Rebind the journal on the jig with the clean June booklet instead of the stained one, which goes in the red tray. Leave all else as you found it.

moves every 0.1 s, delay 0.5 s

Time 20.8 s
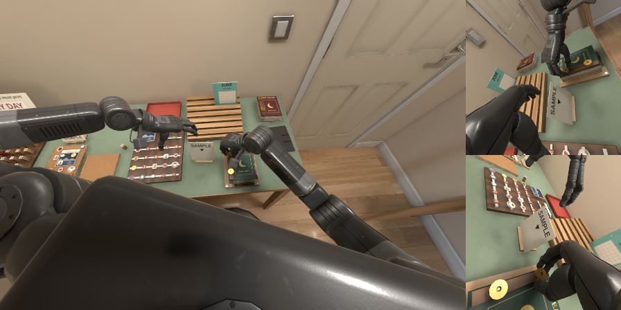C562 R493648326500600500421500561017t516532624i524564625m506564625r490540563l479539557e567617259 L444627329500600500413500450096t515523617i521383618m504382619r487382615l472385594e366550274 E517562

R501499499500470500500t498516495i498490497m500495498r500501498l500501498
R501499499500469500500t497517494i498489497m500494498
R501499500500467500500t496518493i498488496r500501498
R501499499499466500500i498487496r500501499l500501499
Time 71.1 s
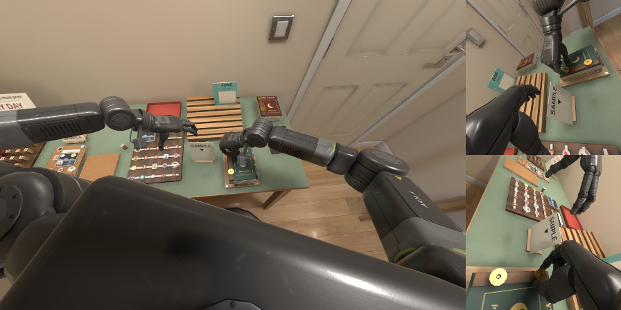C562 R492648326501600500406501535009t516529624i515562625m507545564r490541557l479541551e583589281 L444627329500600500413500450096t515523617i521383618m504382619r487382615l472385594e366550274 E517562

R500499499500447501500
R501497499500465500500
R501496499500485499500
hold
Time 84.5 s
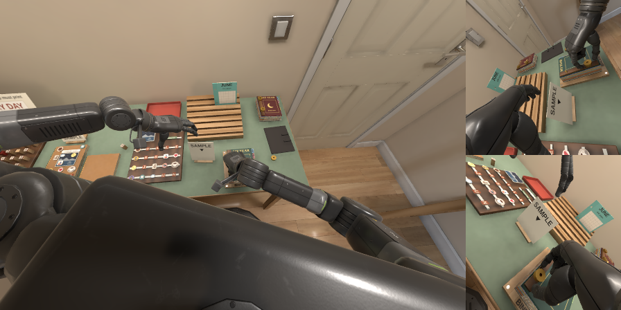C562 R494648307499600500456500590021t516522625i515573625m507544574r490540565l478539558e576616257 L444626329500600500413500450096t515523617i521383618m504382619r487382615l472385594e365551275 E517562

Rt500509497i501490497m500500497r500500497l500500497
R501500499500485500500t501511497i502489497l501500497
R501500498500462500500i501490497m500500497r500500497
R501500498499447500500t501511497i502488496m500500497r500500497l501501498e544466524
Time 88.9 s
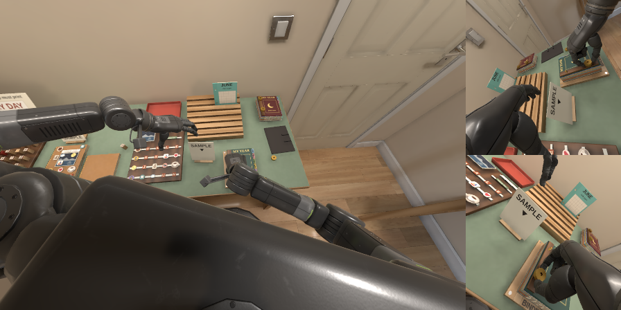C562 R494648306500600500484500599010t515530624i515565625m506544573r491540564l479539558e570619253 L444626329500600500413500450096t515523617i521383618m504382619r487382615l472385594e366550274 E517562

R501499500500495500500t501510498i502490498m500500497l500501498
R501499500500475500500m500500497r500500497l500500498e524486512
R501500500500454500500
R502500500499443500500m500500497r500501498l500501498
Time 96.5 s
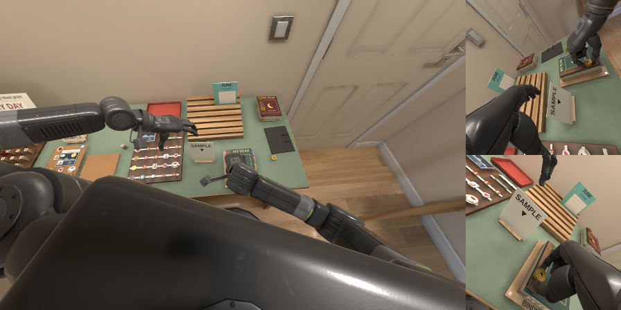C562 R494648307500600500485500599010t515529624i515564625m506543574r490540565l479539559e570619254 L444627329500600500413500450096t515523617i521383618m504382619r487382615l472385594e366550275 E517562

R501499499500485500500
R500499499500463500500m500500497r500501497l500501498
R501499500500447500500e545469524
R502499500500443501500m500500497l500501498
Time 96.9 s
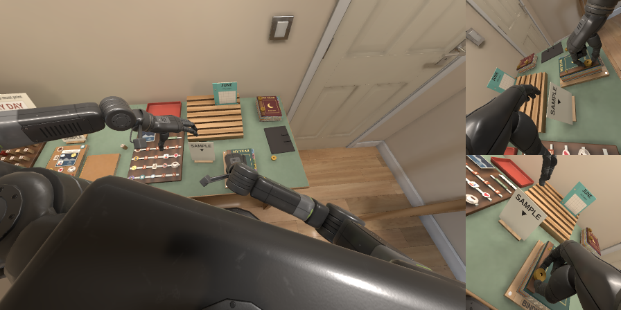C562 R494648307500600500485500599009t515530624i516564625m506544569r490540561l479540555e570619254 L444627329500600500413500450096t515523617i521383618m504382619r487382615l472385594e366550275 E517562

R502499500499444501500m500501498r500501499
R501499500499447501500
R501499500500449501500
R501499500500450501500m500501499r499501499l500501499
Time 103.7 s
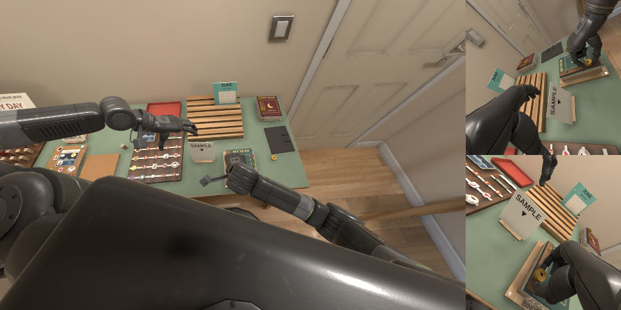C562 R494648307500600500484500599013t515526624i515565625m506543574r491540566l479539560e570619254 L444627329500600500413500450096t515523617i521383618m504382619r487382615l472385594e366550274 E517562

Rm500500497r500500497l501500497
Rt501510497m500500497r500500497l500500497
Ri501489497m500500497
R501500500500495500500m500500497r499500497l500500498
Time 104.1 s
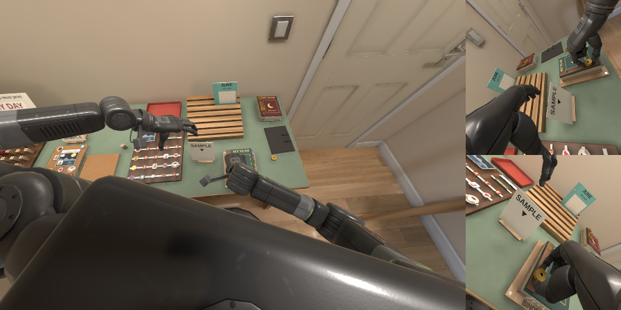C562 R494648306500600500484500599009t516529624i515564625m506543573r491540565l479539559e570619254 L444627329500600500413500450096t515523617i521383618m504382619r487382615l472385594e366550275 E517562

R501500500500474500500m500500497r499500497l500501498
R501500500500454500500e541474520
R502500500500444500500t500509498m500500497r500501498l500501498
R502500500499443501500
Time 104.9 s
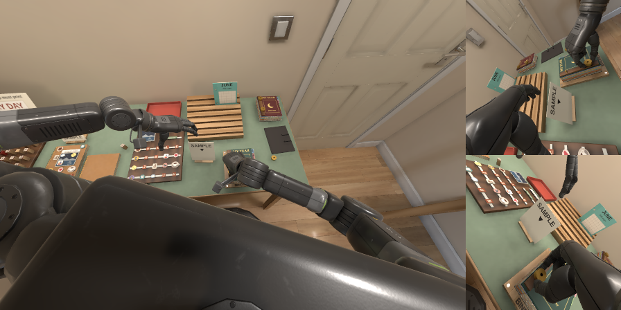C562 R494648307501600500444500583008t516530624i515563625m506543566r490540558l479540553e579614258 L444626329500600500413500450096t515523617i521383618m504382619r487382615l472385594e366550275 E517562

R502500500500449501500m500501500r500502499e476487524
R501500500500446500500
R501500499500443500500
R501500499500442500500
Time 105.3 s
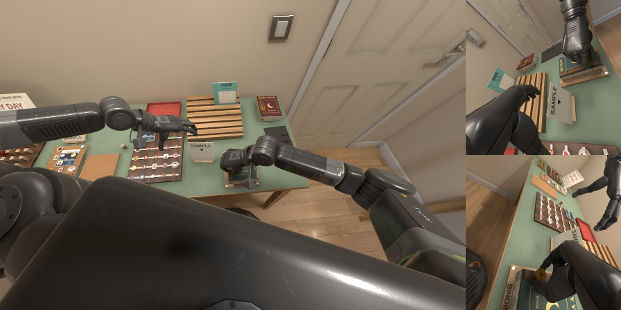C562 R494648306501600500404501528009t516530624i515563625m506544564r490541557l478541552e589597271 L444626329500600500413500450096t515523617i521383618m504382619r487382615l472385594e365550274 E517562

R501499499499452500500t500505499i501494499
R501498500500473500500t500501500i500499500
R501499499500502500500t500499500i500501500
R502499499501531500500t500498500i500501500e527505490
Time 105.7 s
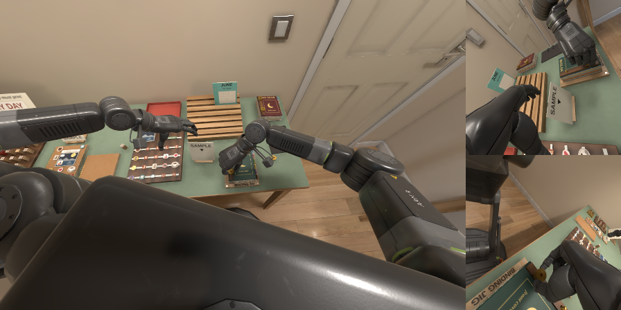C562 R494648307501600500415501448009t516530624i515563625m506545563r490543556l478541551e581590282 L444626329500600500413500450096t515523617i521383618m504382619r487382615l472385594e365550274 E517562

R502499499500550500500t500498500i500502500
R501499500500558500500t500498500i500503500
R500499500500559501500t500494500i500507499m500500502r500499502l500499502
R499498499501556501500i500507499m500499506r500498506l501498505e529525466
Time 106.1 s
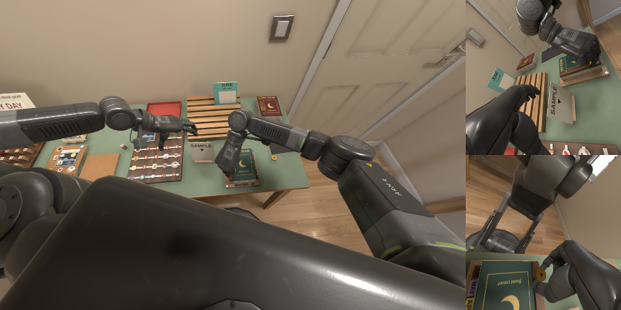C562 R494647306500600500453500412011t516529624i515564626m506545563r490543556l478541551e566586289 L445627329500600500413500450096t515523617i521383618m504382619r487382615l472385594e366550274 E517562

R499498498501553501500t499496500i500504500m500498507r500499505l500499504e516536461
R500499499500553501500m500499508r500499503
R501499500500554500500i500499500r500500502l500500502
R500499500501556500500m500500504e482538465
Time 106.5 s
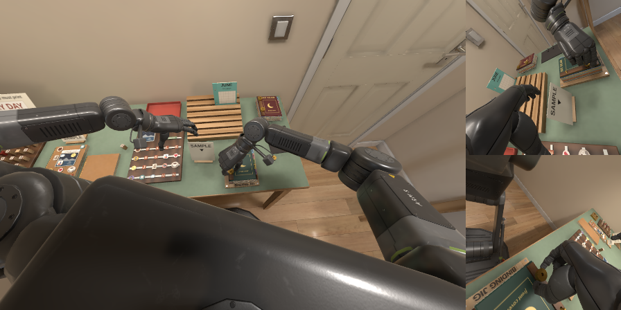C562 R494648307501600500407501462015t516527624i515568626m506545563r490543556l478541551e579590283 L444626329500600500413500450096t515523617i521383618m504382619r487382615l472385594e365550274 E517562

R500499500501557500500i500499500r500500502
R500499500501559500500r500500502l500500502e458535473
R501499500501556499500t500502500i500498500r500499503l501499503
R501500500501536499500t500505500i500495500
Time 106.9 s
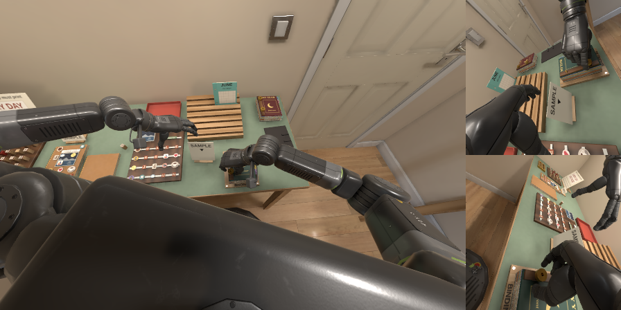C562 R494647306500600499407501537021t515522624i515573626m506543572r490541561l478540555e588601269 L444626329500600500413500450096t515523617i521383618m504382619r487382615l472385594e365550274 E517562

Ri500495500
Rt500504500i500495500
Rt500504500i500495500
Ri500495500
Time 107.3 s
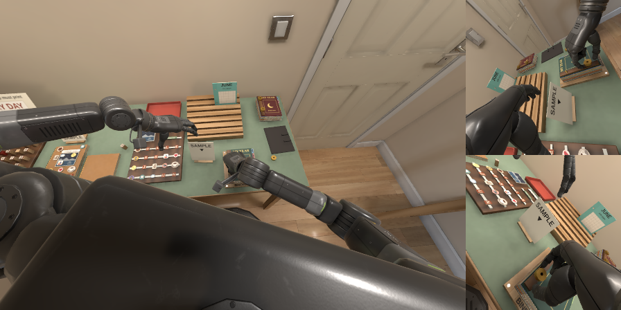C562 R494648307499600500463500593021t515522624i515572625m506543574r490541564l478539558e578616256 L444626329500600500413500450096t515523617i521383618m504382619r487382615l472385594e365550275 E517562

Rt500499500i500499500
R500500500500496500500t500503499i500495498m500500499l500501499
R500500500500477500500t500508498i501491497m500500497r500500497l500500498e522488512
R500500500499456500500t501510498i502489497l501500497
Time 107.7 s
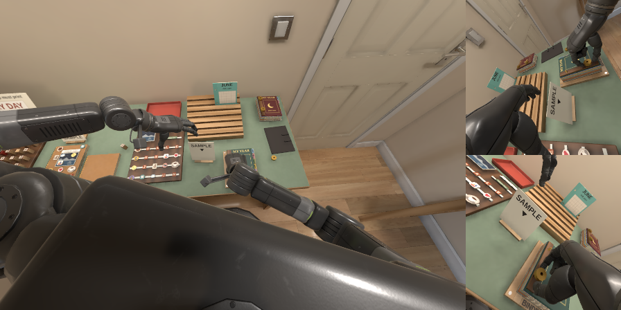C562 R494648306500600500484500599013t515527624i515567626m506543574r490540566l479539560e570620252 L444626329500600500413500450096t515523617i521383618m504382619r487382615l472385594e366550275 E517562

R502499500499445500500t501509498m500500497r500500497l501500497
R502499500499443501500t501510497m500500497r500500497
R501499500500445501500i501490497m500500497l500500497
R501499500500448501500m500500497r500500497
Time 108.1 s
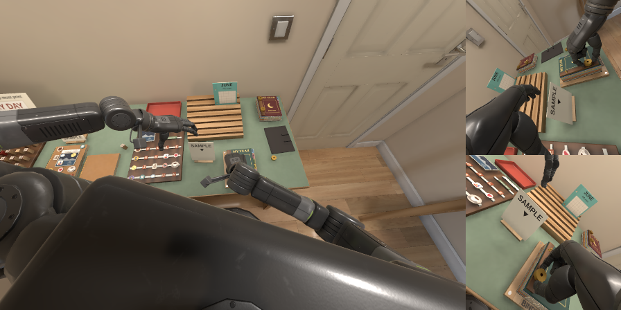C562 R494648307500600500478500598010t515529624i515564625m506543574r490540566l479539559e570620252 L444626329500600500413500450096t515523617i521383618m504382619r487382615l472385594e366550275 E517562

R501499500499449501500m500500497l500500498
R501499500499449501500t500509498m500500497r499501497l500501498
R501499500499448501500
R501499499499445500500t499509498m500500497l500501498
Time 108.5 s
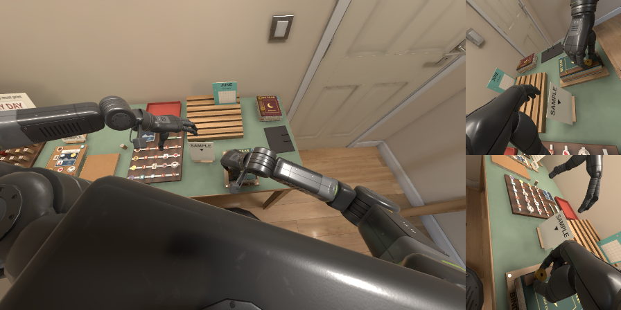C562 R494648306501600500416501555008t516530624i516564625m507543570r491540561l479539556e585608263 L444626329500600500413500450096t515523617i521383618m504382619r487382615l472385594e365550274 E517562

R501499499500443500500
R500499499500442501500i502489497m500501498r500501499l500501499
R500499500500452501500t500505499i501494499
R500498499500473500500t500501500i500499500m500500501r500500501l500500501
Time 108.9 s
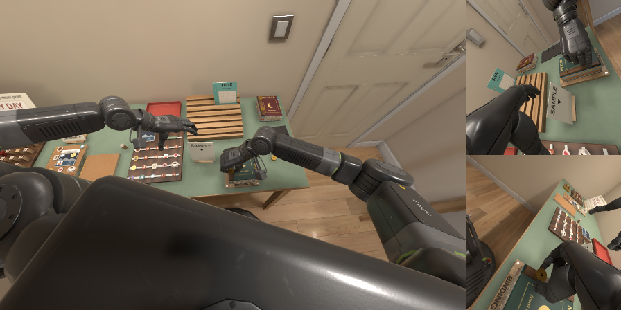C562 R494648307501600500401501485009t516530624i515563625m507544566r490540558l479540553e587593276 L444626329500600500413500450096t515523617i521383618m504382619r487382615l472385594e365550274 E517562

R501498499500502500500t501499500i500501500r500499501
R502499499500531500500t500499500i500502500
R502499499500551500500t500498500i500502500e542510481
R502499499500558500500t500498500i500503500
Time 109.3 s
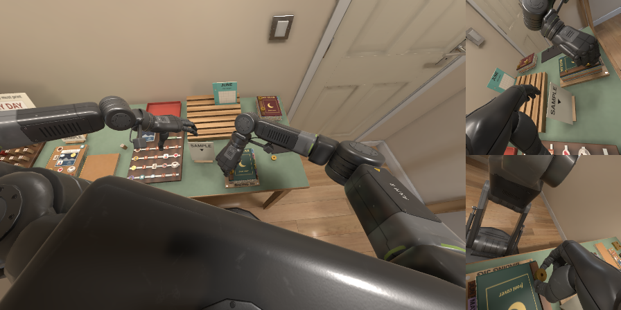C562 R494648306500600500442500419009t515530624i515563625m507544563r490541557l478541551e571588287 L444626329500600500413500450096t515523617i521383618m504382619r487382615l472385594e366550274 E517562

R501498499500557501500t500495500i500505500m500499504r500500502l500500502
R500498500501553501500t500495500i500505500m500500506e530515473
R499498500501550500500m500500506r500501504l501498503
R499499499500550500500m499500505r500500504l501498503
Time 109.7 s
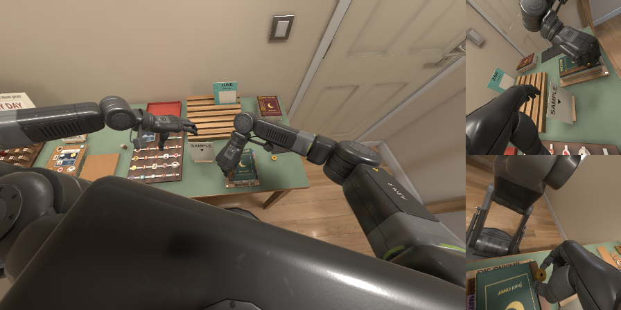C562 R494648306501600500431500428012t516528624i515566625m507544564r490540558l478540552e570589287 L445626329500600500413500450096t515523617i521383618m504382619r487382615l472385594e366550274 E517562

R500499499500550501500t499499500m499500504r500500504l501499503e500530470
R501500499500552501500r500500502
R501500499500556500500r500500502l500500502
R500500500501558499500r500500502
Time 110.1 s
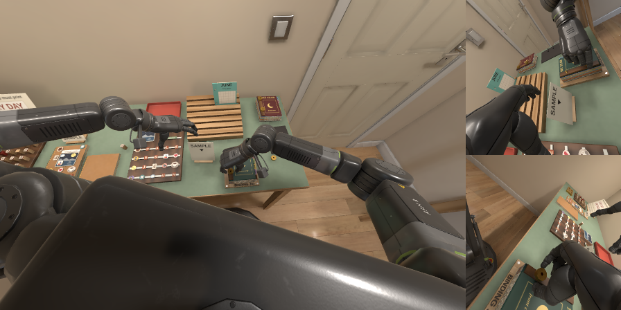C562 R494648307501600500401501490018t516524624i515570625m507543568r490540559l478540554e586593277 L444627329500600500413500450096t515523617i521383618m504382619r487382615l472385594e365550274 E517562

R500500500501558499500t500501500i500499500l500500502
R501500499500543499500t500505500i500495500e461523485
R501500499500520499500
R502501500500505499500t500504500i500495500
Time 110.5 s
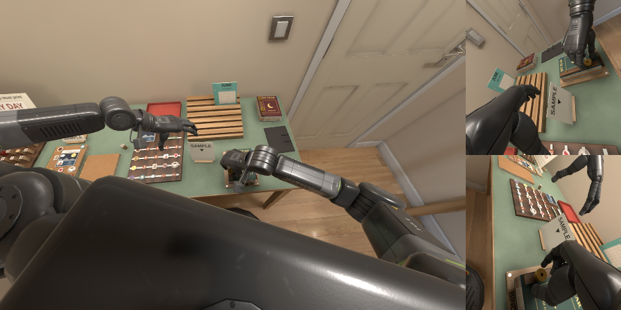C562 R494648306500600499425500566021t515522624i515572625m506543573r490541564l479539558e587605265 L444627329500600500413500450096t515523617i521383618m504382619r487382615l472385594e365550274 E517562

Rt500504500i500495500
Ri500495500
Rt500499500i500498500
Rt500504499i500494498l500500499
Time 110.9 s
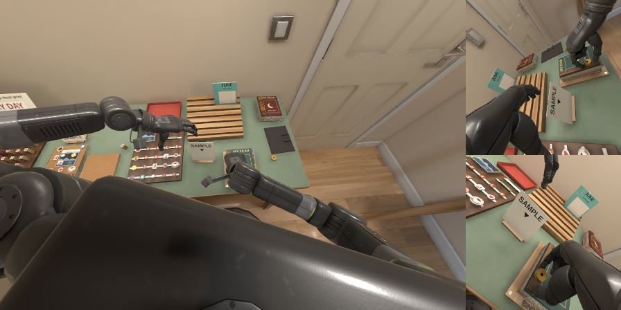C562 R494647307499600500483500599017t515525624i515570626m506543573r490541566l478539560e572619254 L444627329500600500413500450096t515523617i521383618m504382619r487382615l472385594e366550275 E517562

Rt501508498i501491497m500500497r500500497l501500498
Rt501511497i501489496l501501497
Rm500500497r500500497
Rm500500497r500500497l501501497
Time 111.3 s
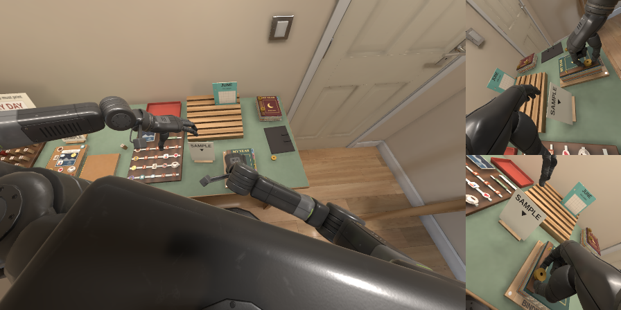C562 R494648307500600500485500599011t515529624i516565626m506543574r490541566l478539560e570619254 L444626329500600500413500450096t515523617i521383618m504382619r487382615l472385594e365550275 E517562

Rm500500497r500500497
Rm500500497r500500497l500500498
Rm500500497r500500497l500500498
R500499500500484500500
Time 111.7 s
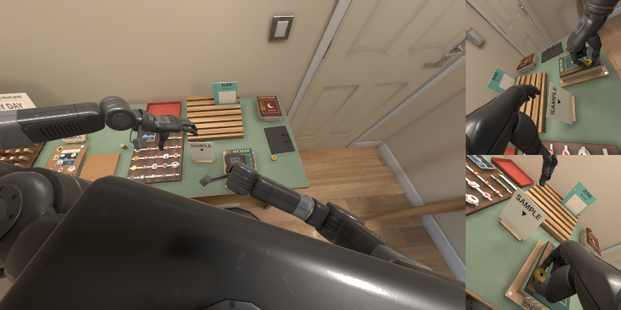C562 R494648307500600500485500599009t515530624i515563625m506543571r490541563l479539557e570619254 L444627329500600500413500450096t515523617i521383618m504382619r487382615l472385594e366550274 E517562

R500499500500461500500m500500497r500501497l500501498
R502499500500446500500
R502499500500442501500e541459532
R501499500499444501500t500509498m500501498r499501499l500501499
R501499500499447501500
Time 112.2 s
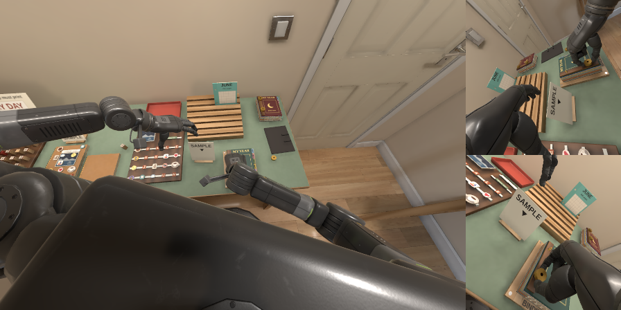C562 R494648307500600500485500599008t515530624i515564625m506544568r490541560l479540554e570619254 L444627329500600500413500450096t515523617i521383618m504382619r487382615l472385594e366550274 E517562

R501499500499450501500
R501499500499450501500e491474528
R501499500500450501500
R501499500500448501500
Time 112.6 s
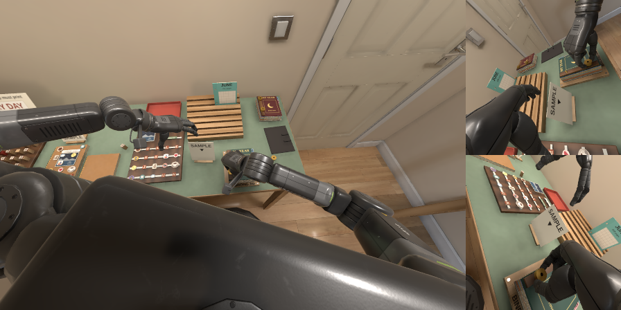C562 R494648307501600500434501575008t515530624i515564625m506544564r490541557l479541552e585608263 L444626329500600500413500450096t515523617i521383618m504382619r487382615l472385594e366551275 E517562

R501499499500444500500
R501499499499442500500
R500499499499445500500t500507498i501492498r500501499
R500498499500464501500t500502500i500497500r500501500
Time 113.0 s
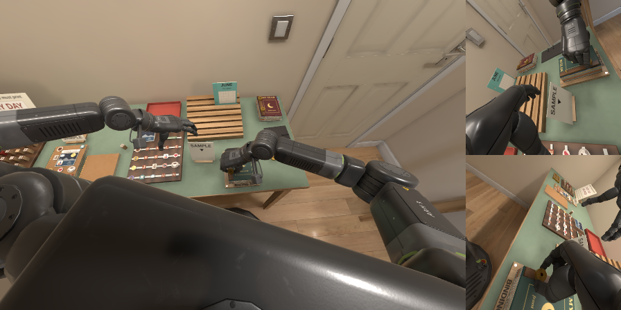C562 R494648306501600500400501510009t515530624i515564625m506545563r490542556l478542551e588593276 L444626329500600500413500450096t515523617i521383618m504382619r487382615l472385594e365550274 E517562

R501498499500489500500t500499500i500501500r500499500
R502499499500520500500t500499500i500501500r500499500
R502499499501544500500t500498500i500502500e538507485
R502499499501557500500t500498500i500503500
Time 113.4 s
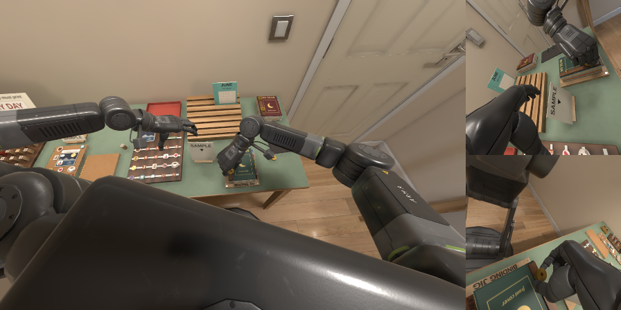C562 R494648307501600500422501438009t515530624i515564625m506545563r490542556l478542551e573588286 L444626329500600500413500450096t515523617i521383618m504382619r487382615l472385594e365550274 E517562

R501498499500559500500t500495500i500505500m500500502r500500502l500499501
R500498499500557501500t500495500i500505500m500499506r500499504l500500503e534520470
R499498499500554501500t500496500i500504500l500499503e521534461
R500499499501553501500i500502500m500500506r500499506l501497504
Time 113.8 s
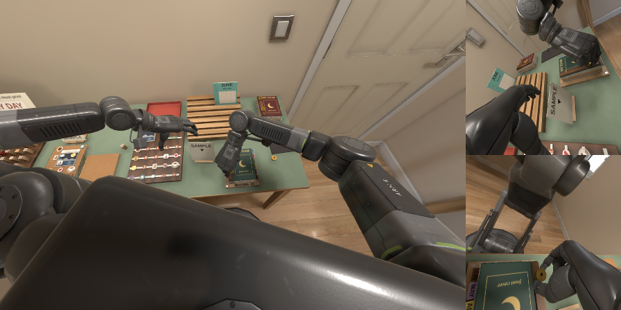C562 R494648306500600500444500417011t515528624i515565625m506544563r490542556l478542551e569587288 L445627329500600500413500450096t515523617i521383618m504382619r487382615l472385594e366550274 E517562

R500499499501553500500t500498500m500500506l501498504e500535464
R500499500501555500500t500499500m500500505r500500504
R500499500501557500500m500500502r500500502
R501499500501559500500m500500502r500500502l500500502
